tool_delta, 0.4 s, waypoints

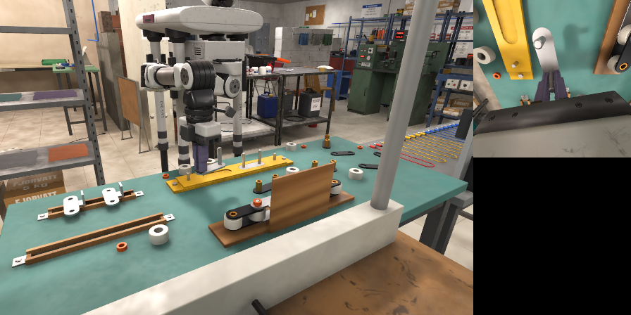R -87 302 673, 0 100 -1, 69 -1 -73, 10. Base. Camera 399, 1 38 92, 100 -2 0

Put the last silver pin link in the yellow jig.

R568437497501502519490
